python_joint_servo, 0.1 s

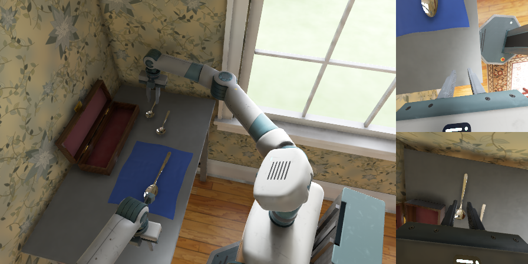R joints 95 41 -88 47 90 -89 82, 794 -489 863, 11 3 -99, -96 -25 -12, 30. L joints 110 42 -97 134 105 -84 13, 432 155 894, 0 0 -100, -98 -20 0, 36. Torso joints 551. Base. Camera 133 374 1896, 27 -58 -77, -90 -43 0
right.servo_j([1.657, 0.710, -1.541, 0.827, 1.568, -1.551, 1.437])
right.gripper.move(0.030)
left.servo_j([1.919, 0.727, -1.689, 2.342, 1.829, -1.471, 0.223])
left.gripper.move(0.036)
torso.move(0.551)
base.move(0.000, 0.000, 0.000)

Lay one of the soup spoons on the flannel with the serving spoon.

right.servo_j([1.635, 0.706, -1.541, 0.824, 1.562, -1.529, 1.439])
left.servo_j([1.919, 0.727, -1.689, 2.341, 1.829, -1.471, 0.222])
